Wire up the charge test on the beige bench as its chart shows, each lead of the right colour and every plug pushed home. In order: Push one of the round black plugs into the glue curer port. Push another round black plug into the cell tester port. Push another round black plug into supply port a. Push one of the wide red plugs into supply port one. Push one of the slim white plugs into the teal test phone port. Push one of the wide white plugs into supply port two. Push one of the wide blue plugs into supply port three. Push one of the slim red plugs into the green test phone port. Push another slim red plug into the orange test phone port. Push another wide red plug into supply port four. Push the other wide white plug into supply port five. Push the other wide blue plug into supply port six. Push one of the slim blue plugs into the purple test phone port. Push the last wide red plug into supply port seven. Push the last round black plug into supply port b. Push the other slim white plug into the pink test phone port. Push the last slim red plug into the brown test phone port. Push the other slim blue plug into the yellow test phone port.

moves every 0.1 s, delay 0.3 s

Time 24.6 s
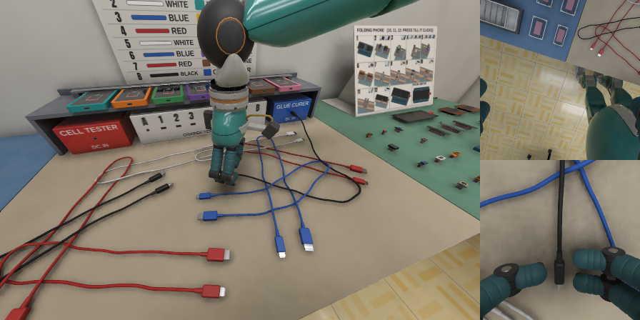C539 R496562313500600500469500405020t500481629i512518630m488518631e567479321 L398441237500600500585500552126t500575645i512426647m488426647e415402167 E468539

hold
hold
Rt500501501i500501501
Rt500505501i500497501m500497501
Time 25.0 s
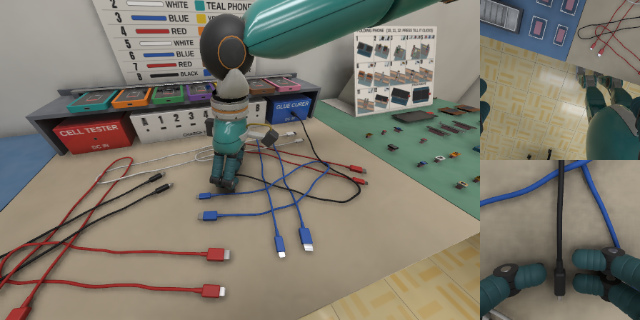C539 R496564314500600500469500405020t500480629i512518630m488518630e567481321 L398441237500600500585500552126t500575645i512426647m488426647e415402167 E468539

R500502500i500496501m500496501
hold
R501502501t500502499i500498499m500498499
Rt500508496i500493497m500493497
Rt500513492i500489494m500489494
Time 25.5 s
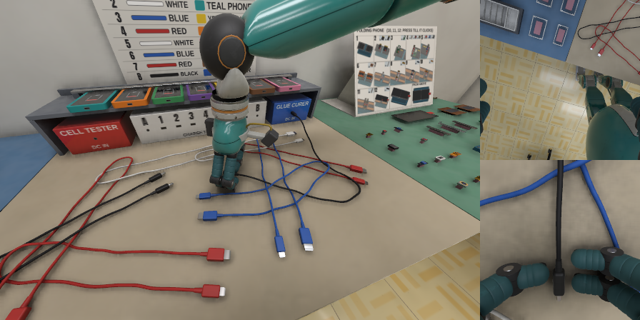C539 R496564313500600500469500405016t500484629i512516630m488516630e567481321 L398441237500600500585500552126t500575645i512426647m488426647e415402167 E468539

Rt500512493i500489495m500489495
R500500500t500512493i500490495m500489495
Ri500490496
Rm500489495
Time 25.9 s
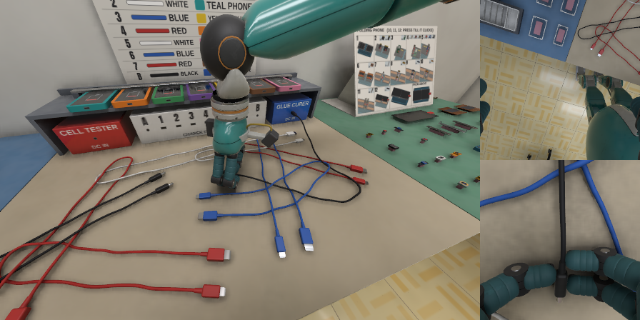C539 R496564313500600500469500405004t500490626i512511628m488511628e567481321 L398441237500600500585500552126t500575645i512426647m488426647e415402167 E468539

R500499500t500512493i500489495m500488495
R500496500
R500492500
R500486500
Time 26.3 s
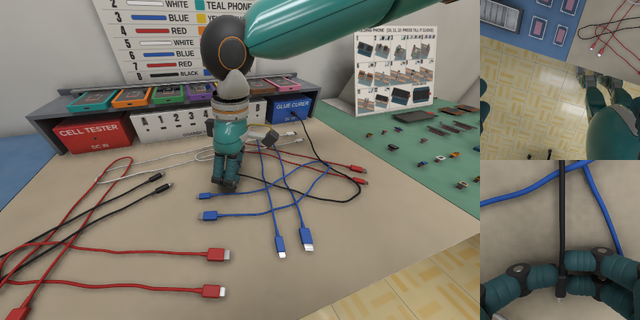C539 R496564313500600500469500405003t500490627i512510628m488511628e567481321 L398441237500600500585500552126t500575645i512426647m488426647e415402167 E468539

R500482500t500513492i500489494m500487493
R500482500
R500483500
R500486500
